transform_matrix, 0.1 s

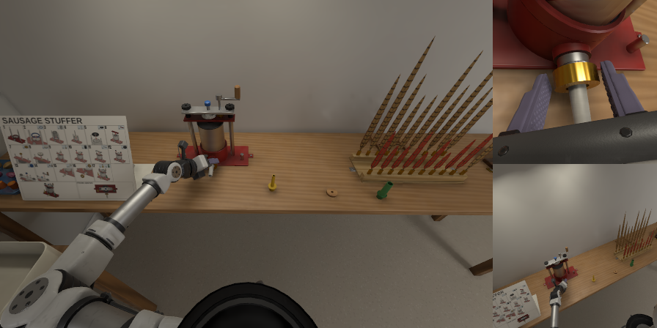R 828 156 39, 71 -41 -57, 0 -81 59, 52. Base. Camera 251 1 615, 71 1 -70, 1 -100 0
matrix: 0.701 0.001 0.714 0.828 0.421 -0.807 -0.413 0.156 0.576 0.590 -0.566 0.039; gripper: 0.052
base: 0.000 0.000 0.000

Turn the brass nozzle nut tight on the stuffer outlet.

matrix: 0.705 -0.008 0.710 0.828 0.530 -0.658 -0.534 0.156 0.471 0.753 -0.459 0.038; gripper: 0.012
